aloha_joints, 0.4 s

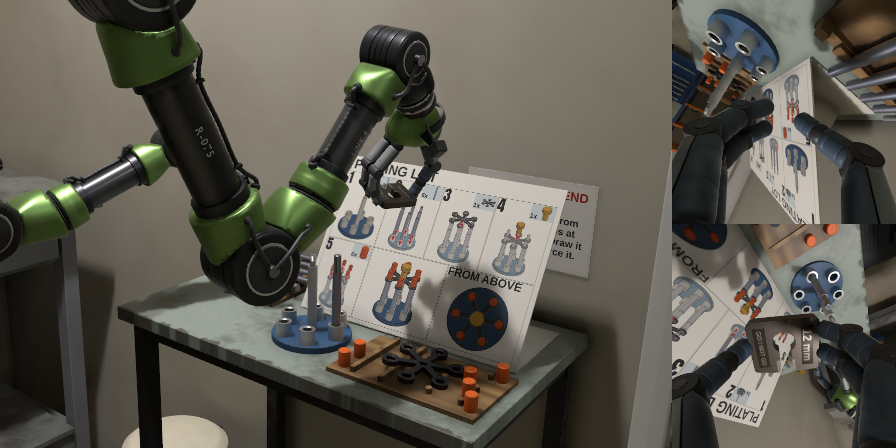R joints 16 17 127 10 -104 -160, 530 -282 1102, 8 31 -95, -92 38 5, 57, tips 0 -37 144, 12 37 146, -12 37 146. L joints -16 0 112 7 -67 -111, 533 -18 967, 16 -76 -63, 83 44 -33, 19, tips 0 18 145, 12 -18 146, -12 -18 147. Torso joints 669. Camera -467 -916 1389, 77 58 -28, 61 -80 3
[-0.273, 0.003, 1.960, 0.121, -1.163, -1.940, 0.15, 0.000, 0.018, 0.145, 0.012, -0.018, 0.146, -0.012, -0.018, 0.147, 0.275, 0.298, 2.217, 0.174, -1.813, -2.793, 0.46, 0.000, -0.037, 0.144, 0.012, 0.037, 0.146, -0.012, 0.037, 0.146, 0.669]

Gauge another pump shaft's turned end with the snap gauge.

[-0.406, 0.105, 1.854, -0.249, -1.160, -2.397, 0.15, 0.000, 0.019, 0.145, 0.012, -0.018, 0.146, -0.012, -0.018, 0.147, 0.275, 0.299, 2.218, 0.175, -1.815, -2.793, 0.34, 0.000, -0.006, 0.136, 0.012, 0.010, 0.139, -0.012, 0.010, 0.139, 0.669]
